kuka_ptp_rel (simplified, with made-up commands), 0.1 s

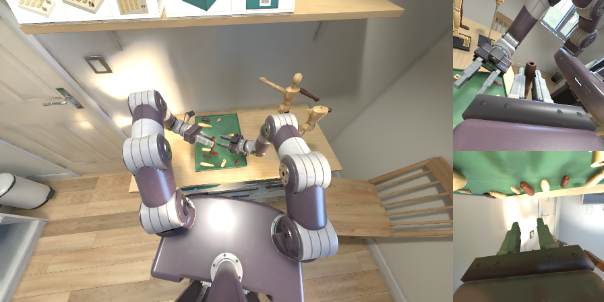R joints -15 55 32 82 -60 -69 1, 490 116 105, 29 92 -27, -95 26 -15, 35. L joints 23 48 26 81 -128 -97 -138, 400 140 211, -25 -96 -16, -91 18 38, 19. Torso joints 757. Base. Camera 11 12 797, 51 8 -86, 15 -99 0

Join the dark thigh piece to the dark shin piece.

R: PTP_REL {A1 -0.45, A2 0.38, A3 -0.96, A4 -2.39, A5 -4.70, A6 2.24, A7 -5.06}
L: GRIP(0.0)
